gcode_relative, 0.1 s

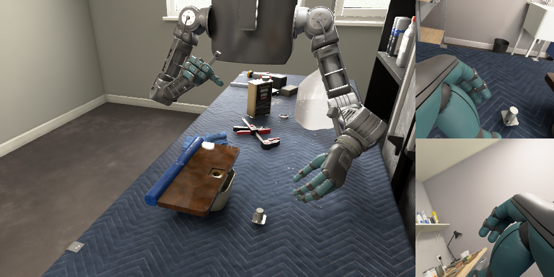R 543 6 324, 62 77 -16, 69 -44 57, 49, tips 15 15 124, 24 79 125, 6 79 125, -10 40 66. L 634 261 102, 12 -71 -69, -99 -16 -1, 50, tips 15 -15 124, 24 -79 125, 6 -80 125, -10 -40 66. Camera 1249 249 530, -84 -30 -46, -34 94 -1

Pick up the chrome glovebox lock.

T1 G91 G1 X0.5 Y7.1 Z0.6 A-0.1 B-1.5 C1.0 S50.1
T2 G91 G1 X7.1 Y-1.3 Z-7.1 A-1.8 B0.0 C0.7 S50.9
